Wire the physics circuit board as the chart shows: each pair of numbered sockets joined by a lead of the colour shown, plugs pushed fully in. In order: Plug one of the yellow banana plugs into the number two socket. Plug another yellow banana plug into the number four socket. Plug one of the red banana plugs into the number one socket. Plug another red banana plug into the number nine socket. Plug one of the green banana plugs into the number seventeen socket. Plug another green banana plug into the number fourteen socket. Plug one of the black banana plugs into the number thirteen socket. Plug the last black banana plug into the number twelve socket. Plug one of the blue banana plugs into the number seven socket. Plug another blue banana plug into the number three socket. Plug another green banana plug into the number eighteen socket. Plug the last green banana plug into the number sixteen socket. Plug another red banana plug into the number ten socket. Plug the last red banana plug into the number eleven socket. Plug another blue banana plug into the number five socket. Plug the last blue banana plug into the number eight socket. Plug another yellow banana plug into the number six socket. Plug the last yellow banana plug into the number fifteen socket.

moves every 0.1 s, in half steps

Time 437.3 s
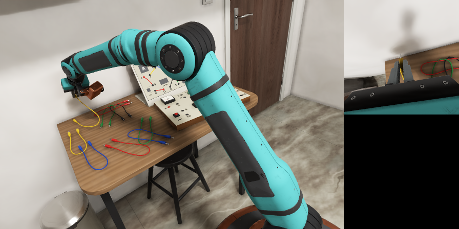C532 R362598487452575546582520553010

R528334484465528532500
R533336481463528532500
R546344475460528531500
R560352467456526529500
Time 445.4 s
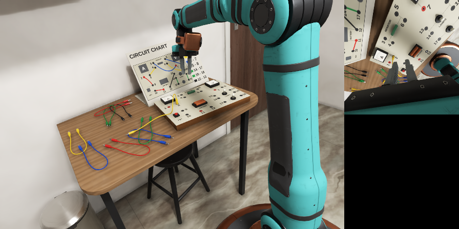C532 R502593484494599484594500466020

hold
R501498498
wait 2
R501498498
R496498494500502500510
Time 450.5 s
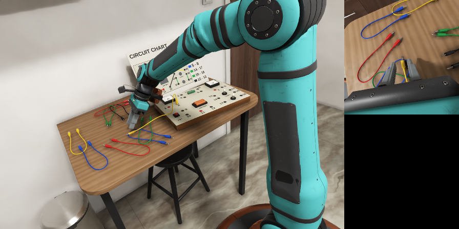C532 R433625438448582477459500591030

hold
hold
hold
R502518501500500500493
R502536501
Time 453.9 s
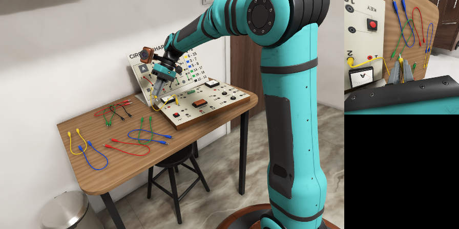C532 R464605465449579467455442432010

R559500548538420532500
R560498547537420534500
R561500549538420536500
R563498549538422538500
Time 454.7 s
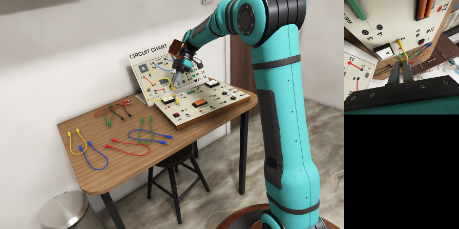C532 R486606483450574455551483416010

R570528556527444536500
R554542543517458527500
R532554525510476515500
R515554511
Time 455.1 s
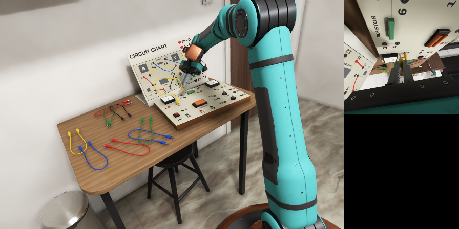C532 R495613491450570450570500429010

R506538501502496501500
hold
R501506498
hold
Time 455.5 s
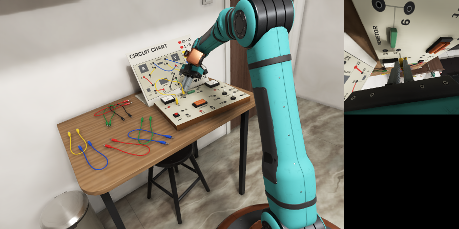C532 R495617491450571450571500430010

hold
hold
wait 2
R500500500
R500504500
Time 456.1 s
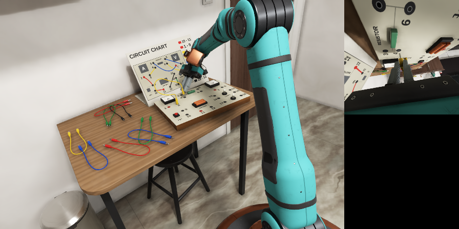C532 R495618491450571450571500430010

R500506500
R500508500
R502510501
R502510501
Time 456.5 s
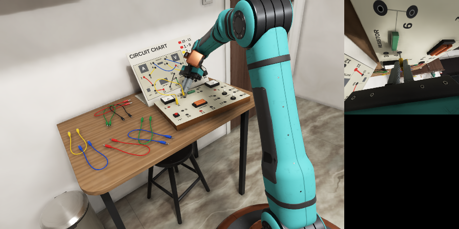C532 R495619491450571450571500430010

R503508502
R503506502
R505504503
R507504504
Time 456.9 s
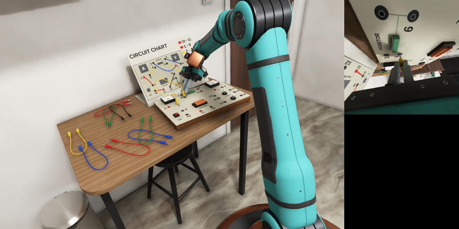C532 R495620492450570449571500430010

R507510504504500498500
R503516502505500496500
R503522499506500494500
R499522497
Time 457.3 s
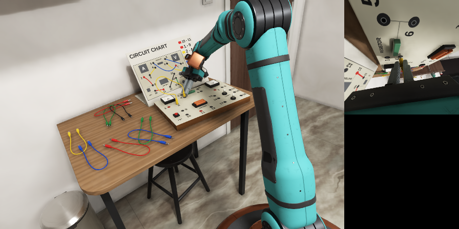C532 R496622492450571450571501430010

R501522498501500498500
R499518497497500501500
R499504497
R499498497
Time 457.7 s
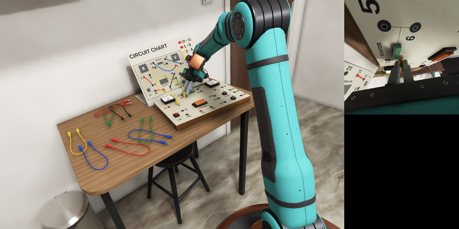C532 R496623492450570449571500429010

R499496497
hold
hold
hold
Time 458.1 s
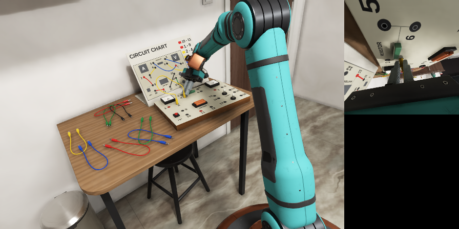C532 R496623492450571450571500429010

R499496497500500500510
hold
hold
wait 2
R511480509
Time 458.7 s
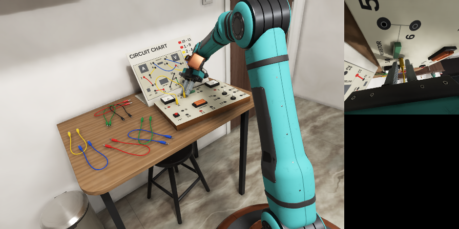C532 R496623492450571450571500430020

R522456521
R537422535
R547396543
R547376543509500494500
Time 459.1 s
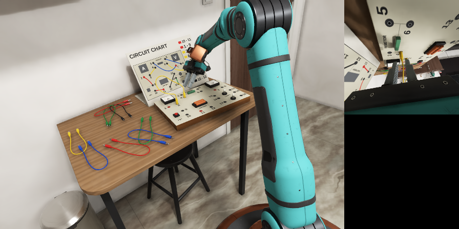C532 R501613497450571450571500429020

R541366537519498484500
R534360530530498469500
R530362527538500460500
R524380523538500462500
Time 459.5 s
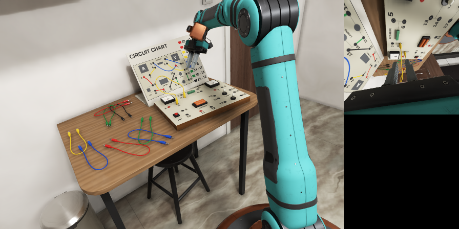C532 R507590503462584461571500430020

R518404517531502471500
R511440510520502483500
R507468505
R502486501503500497500
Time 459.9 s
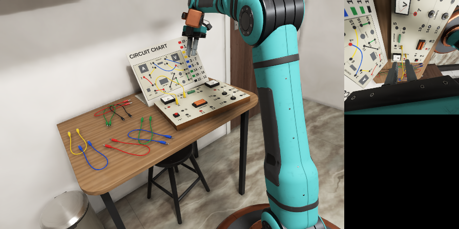C532 R510578506473592473571500429020

R501496498
hold
hold
hold
R478498479504494499510
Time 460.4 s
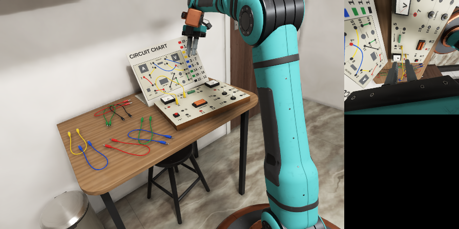C532 R510578506473593473571500429020

R451498459509488499500
R419496430518478498500
R399496415526470499500
R385496403534464499500
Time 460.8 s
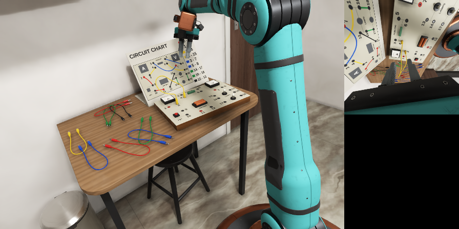C532 R499578497477595479578505438030

R379496399539458501500
R379496398543454501500
R379496399546450501500
R378496398550448503500
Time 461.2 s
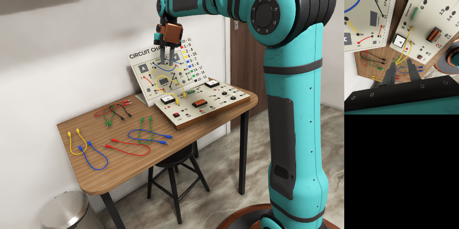C532 R478578480481598497591517462030

R379496396551446506500
R377496396552442506500
R376496396554440506500
R376498396554438507500
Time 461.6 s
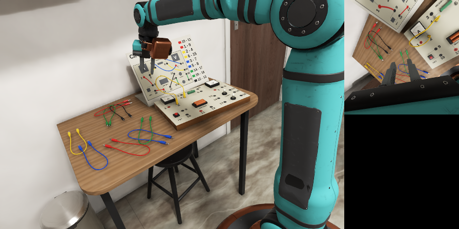C532 R457578463476595519597525500030

R376504394553438509500
R382524401548440507500
R392550408542444502500
R406582419536446499500
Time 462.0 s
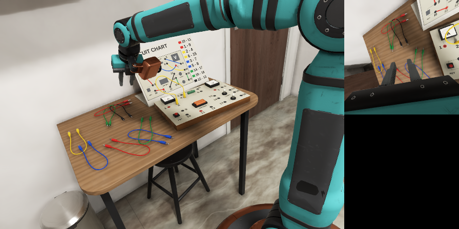C532 R437582447464586535589521540030

R419610430531450494500
R427628439528452492500
R432636443522456491500
R439636445517460489500
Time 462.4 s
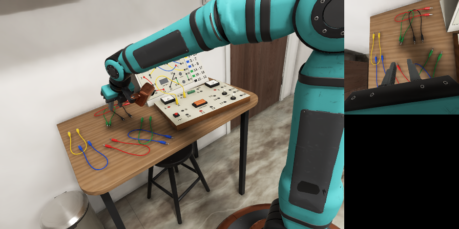C532 R423602436457582538575508566030

R448632452513466490500
R463614466509476491500
R480588478
R494552490501494497500
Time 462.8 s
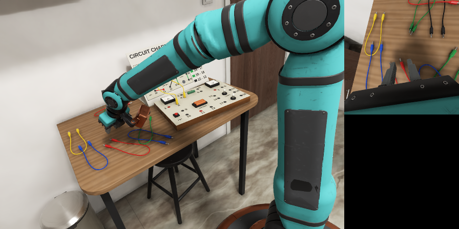C532 R415622429455582537564500577030

hold
hold
hold
hold
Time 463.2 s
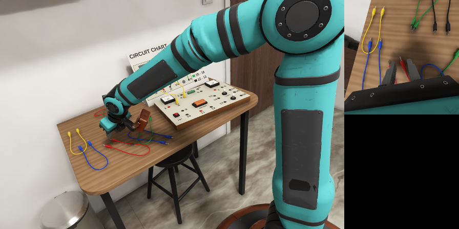C532 R415625429456582536563500578030

R501518497500500500493
R503536497500502500500
R503548497
R504542498
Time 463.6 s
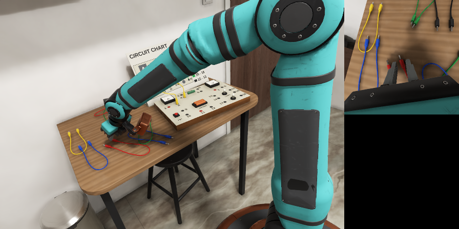C532 R415629429456582536563500578023

R502526499
hold
hold
R502498499500500500477
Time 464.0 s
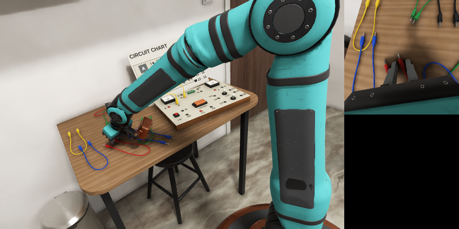C532 R415634429456582536563500577023

hold
hold
hold
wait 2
R502466499499504503500
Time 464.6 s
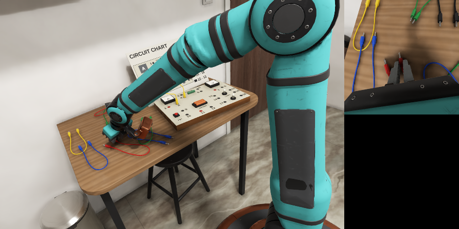C532 R415634429456582536563500577010

R500430500498510505500
R494388507492530518500
R491364515485550530500
R487358521478566540500
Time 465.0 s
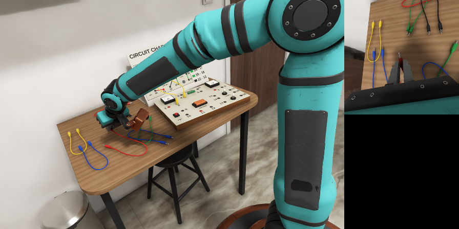C532 R414616431454579540577512563010

R486362522475572545500
R486372521473576548500
R488382519472576548500
R488390519472574550500
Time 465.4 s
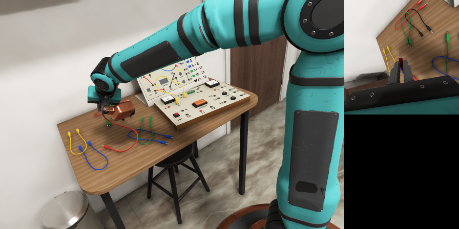C532 R412595434454574548588542521010

R491394518472574551500
R490398517471574552500
R490400516471572553500
R491404517472570555500
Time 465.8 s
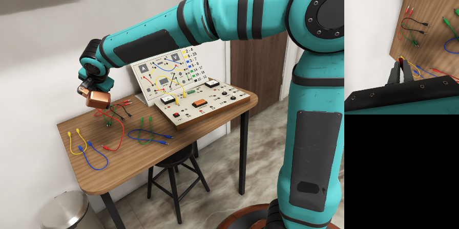C532 R410580437455570555575563482010

R492406517473570558500
R495408517474570558500
R499410520474570559500
R507416523477568560500
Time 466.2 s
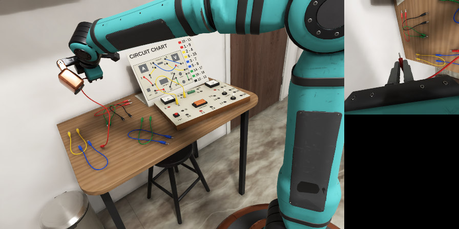C532 R409564441457564564530577443010

R518420527478568560500
R534432533479568560500
R550450537479570559500
R566476539480572559500
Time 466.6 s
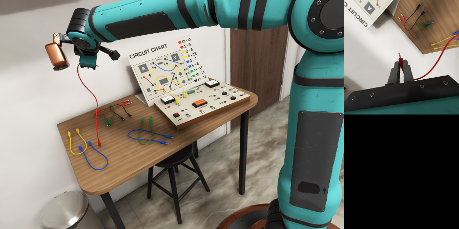C532 R414553447463559572478569431010

R575500538480572557500
R581520535480574555500
R584532535482574555500
R587544534486576554500
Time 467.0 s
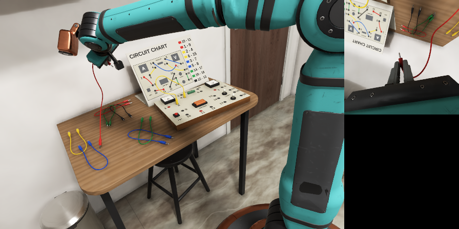C532 R427557453476558578431547444010

R590550535489576555500
R593560535492576556500
R599568537494576554500
R605582539497576550500
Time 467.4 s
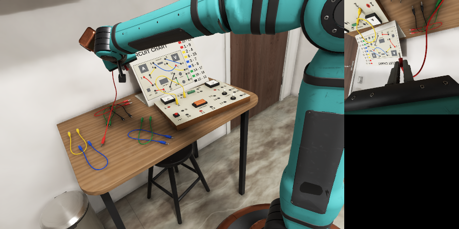C532 R443568460493557582403517480010

R612596541500572544500
R613610542502552530500
R613618541
R608626540
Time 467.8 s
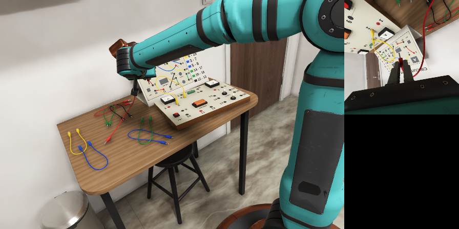C532 R461586467506557582400500507010

R600630536
R579632529498502501500
R558628520
R534610511
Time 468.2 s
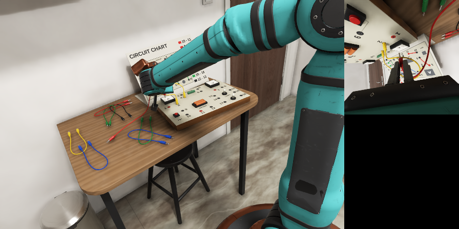C532 R474608472507557582400500508010

R518584503500500500500
R508548498
R503522497
hold
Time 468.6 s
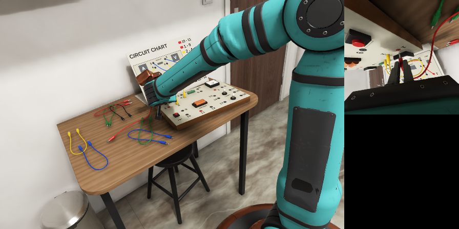C532 R475617472507557582400500508010

hold
hold
hold
hold
